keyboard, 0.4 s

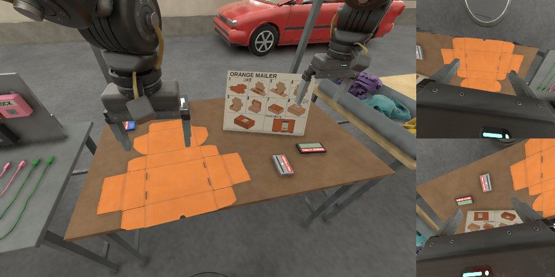R 327 267 441, 0 100 0, -100 0 -9, 110. L -103 246 240, 0 100 0, -100 0 -10, 110. Base. Camera 613, 0 70 71, 100 0 0

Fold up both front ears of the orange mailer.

R> d1 B 0 0 6.5
